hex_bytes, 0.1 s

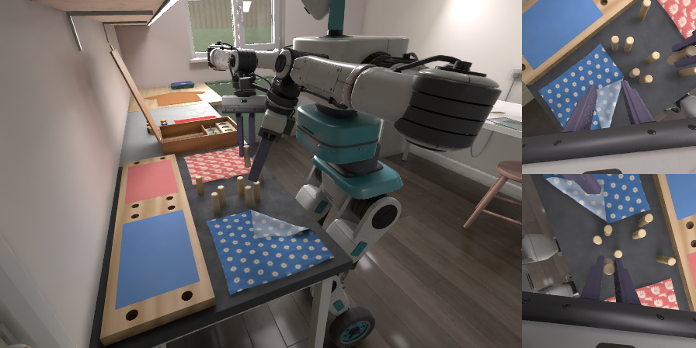R -54 328 726, -2 97 -24, -100 1 10, 18. L -24 312 579, -34 94 4, 12 0 99, 46. Base. Camera 475, -1 49 87, 100 3 0

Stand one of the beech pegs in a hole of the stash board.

8709198217CD7FE8C3E308428908527F5829815A4E800800800
